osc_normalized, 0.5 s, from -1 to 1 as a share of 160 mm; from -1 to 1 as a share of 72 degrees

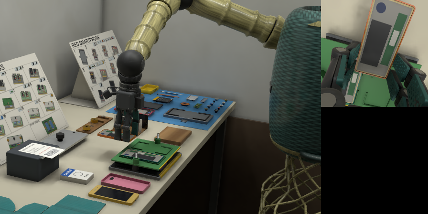R 661 251 890, 1 0 -100, -22 -98 0, 56. Base. Camera 373 1862 1494, 11 -95 -30, -99 -13 7

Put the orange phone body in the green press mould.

[-0.608, -0.083, -0.048, 0.000, 0.004, 0.007, 0.12, 0.000, 0.000, 0.000]
